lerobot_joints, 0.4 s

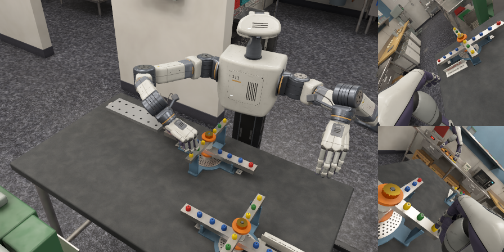R joints 98 32 -83 72 127 -67 -48, 609 -55 135, 4 20 -98, 8 98 21, 0, tips 21 44 81, 18 46 124, 6 44 74, -10 40 66, -22 39 60. L joints 96 65 -58 96 77 -94 27, 551 384 214, 1 0 -100, -100 0 -1, 96, tips 15 12 123, 21 -106 124, 4 -106 125, -13 -107 122, -28 -104 102. Torso joints 547. Base. Camera 1465 308 971, -73 -32 -61, -41 91 2
{"right_j1.pos": 97.9, "right_j2.pos": 32.0, "right_j3.pos": -83.3, "right_j4.pos": 72.1, "right_j5.pos": 127.5, "right_j6.pos": -66.8, "right_j7.pos": -48.0, "right_grip.pos": 0, "right_thumb_x.pos": 20.9, "right_thumb_y.pos": 43.5, "right_thumb_z.pos": 80.6, "right_index_x.pos": 17.5, "right_index_y.pos": 45.9, "right_index_z.pos": 123.7, "right_middle_x.pos": 5.7, "right_middle_y.pos": 43.5, "right_middle_z.pos": 74.2, "right_ring_x.pos": -9.8, "right_ring_y.pos": 40.5, "right_ring_z.pos": 66.4, "right_little_x.pos": -21.9, "right_little_y.pos": 38.9, "right_little_z.pos": 59.7, "left_j1.pos": 95.8, "left_j2.pos": 64.6, "left_j3.pos": -58.3, "left_j4.pos": 95.5, "left_j5.pos": 77.5, "left_j6.pos": -94.1, "left_j7.pos": 26.8, "left_grip.pos": 100, "left_thumb_x.pos": 15.1, "left_thumb_y.pos": 12.0, "left_thumb_z.pos": 123.1, "left_index_x.pos": 21.1, "left_index_y.pos": -105.7, "left_index_z.pos": 124.2, "left_middle_x.pos": 4.0, "left_middle_y.pos": -106.2, "left_middle_z.pos": 125.3, "left_ring_x.pos": -12.5, "left_ring_y.pos": -106.9, "left_ring_z.pos": 121.5, "left_little_x.pos": -28.1, "left_little_y.pos": -104.4, "left_little_z.pos": 102.2, "t1.pos": 547.1, "forward.pos": 0.0, "left.pos": 0.0, "turn_left.pos": 0.0}

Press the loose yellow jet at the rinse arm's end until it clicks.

{"right_j1.pos": 97.8, "right_j2.pos": 32.0, "right_j3.pos": -82.4, "right_j4.pos": 72.4, "right_j5.pos": 126.6, "right_j6.pos": -67.4, "right_j7.pos": -47.2, "right_grip.pos": 0, "right_thumb_x.pos": 20.8, "right_thumb_y.pos": 44.1, "right_thumb_z.pos": 80.6, "right_index_x.pos": 16.4, "right_index_y.pos": 49.7, "right_index_z.pos": 125.0, "right_middle_x.pos": 5.7, "right_middle_y.pos": 43.5, "right_middle_z.pos": 74.2, "right_ring_x.pos": -9.8, "right_ring_y.pos": 40.2, "right_ring_z.pos": 66.7, "right_little_x.pos": -21.9, "right_little_y.pos": 39.1, "right_little_z.pos": 60.0, "left_j1.pos": 96.1, "left_j2.pos": 64.6, "left_j3.pos": -58.2, "left_j4.pos": 95.5, "left_j5.pos": 77.6, "left_j6.pos": -94.5, "left_j7.pos": 26.8, "left_grip.pos": 100, "left_thumb_x.pos": 15.1, "left_thumb_y.pos": 12.0, "left_thumb_z.pos": 123.1, "left_index_x.pos": 21.1, "left_index_y.pos": -105.7, "left_index_z.pos": 124.2, "left_middle_x.pos": 4.0, "left_middle_y.pos": -106.2, "left_middle_z.pos": 125.3, "left_ring_x.pos": -12.5, "left_ring_y.pos": -106.9, "left_ring_z.pos": 121.5, "left_little_x.pos": -28.1, "left_little_y.pos": -104.4, "left_little_z.pos": 102.2, "t1.pos": 545.0, "forward.pos": 0.0, "left.pos": 0.0, "turn_left.pos": 0.0}
